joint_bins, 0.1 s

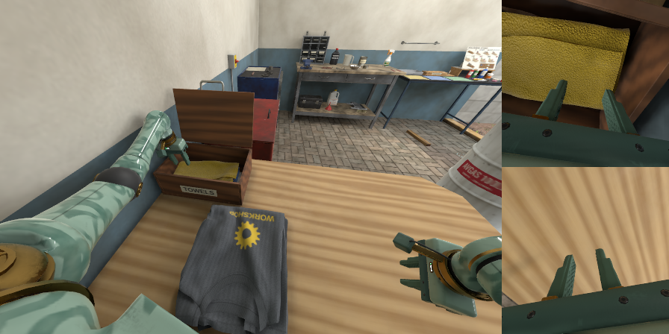R joints 52 58 -56 131 89 -110 8, 420 -245 946, 32 2 -95, 95 0 32, 30. L joints 58 40 -4 44 71 -113 -154, 560 566 918, 18 -5 -98, -24 97 -9, 52. Torso joints 344. Base. Head 24 40. Camera 142 35 1390, 70 31 -64, 41 -91 0

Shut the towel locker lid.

128 128 128 128 128 128 128 71 130 129 129 133 132 118 135 127 128 128 128 128 128 128
